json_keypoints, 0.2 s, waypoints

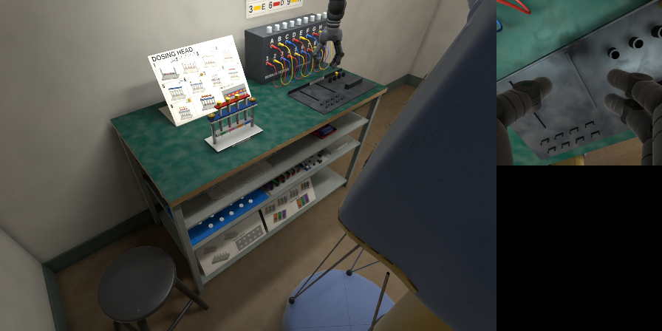R 755 -644 921, -1 2 -100, -55 -84 -1, 60, tips 0 -42 176, 15 40 178, -15 41 178. Base. Camera 26 554 1474, 54 -49 -68, -67 -74 -1
{"arm": {"points": [756.0, -646.3, 1041.3, 777.2, -611.0, 921.7, 733.2, -678.0, 921.0], "thumb": [0.0, -42.1, 176.5], "index": [15.2, 40.3, 178.4], "middle": [-15.2, 40.8, 177.9]}, "base": [0.0, 0.0, 0.000]}

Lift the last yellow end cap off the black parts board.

{"arm": {"points": [759.8, -696.6, 1029.3, 778.2, -660.7, 909.3, 739.7, -731.6, 909.3], "thumb": [0.0, -41.7, 177.1], "index": [15.2, 40.7, 178.3], "middle": [-15.2, 40.9, 177.8]}, "base": [0.0, -0.1, 0.000]}
